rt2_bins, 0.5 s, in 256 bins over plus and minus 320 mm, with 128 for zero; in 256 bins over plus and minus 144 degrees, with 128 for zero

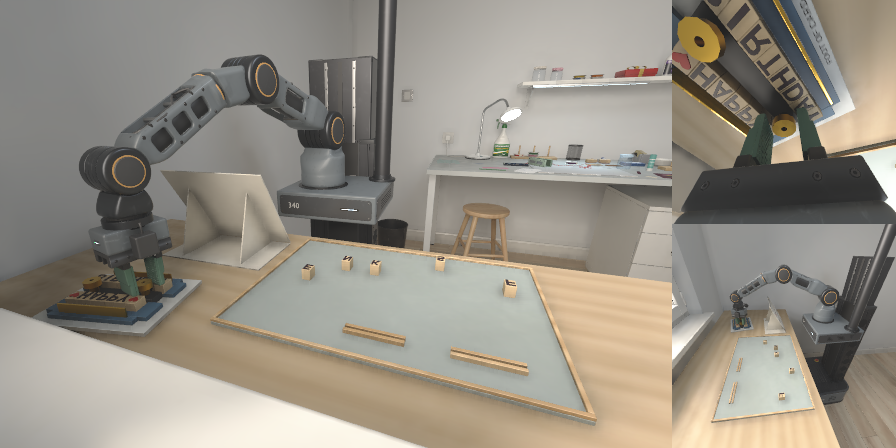R 650 -105 48, 0 0 -100, -97 25 0, 32. Base. Camera 996 362 312, -89 -31 -33, -32 95 -1

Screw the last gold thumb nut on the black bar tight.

0 128 128 128 128 128 182 168 128 128 128
